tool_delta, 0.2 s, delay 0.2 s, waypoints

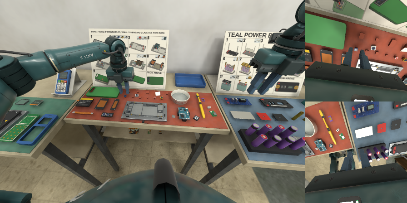R 339 223 296, -1 100 -1, 100 1 -8, 24. L -140 347 450, 0 100 0, 100 0 -8, 22. Base. Camera 386, 0 68 73, 100 0 0

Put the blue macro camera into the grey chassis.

L501500517500500500495 B500500500
